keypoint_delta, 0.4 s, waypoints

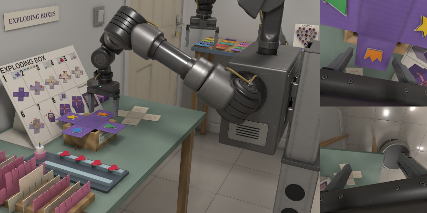R 198 380 1757, 0 100 0, 99 0 -10, 110. L -182 571 1402, 0 100 1, -91 0 41, 92. Base. Camera 653, 2 36 93, 100 -5 0

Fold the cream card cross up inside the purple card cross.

R500500500 L504493505500499499500499500 B500500500
